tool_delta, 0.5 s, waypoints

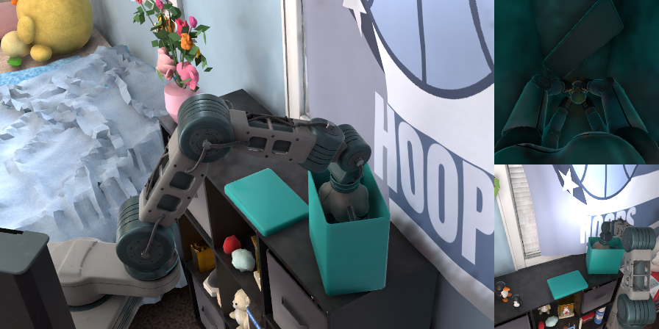R 133 1005 1087, -2 98 17, -78 -12 61, 30, tips 0 -25 157, 25 0 161, 0 25 162, -26 0 162. Camera 1051, -4 60 80, 100 7 0

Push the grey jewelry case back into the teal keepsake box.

R500500500500500500504t500501501i505500500m500505499r495500499
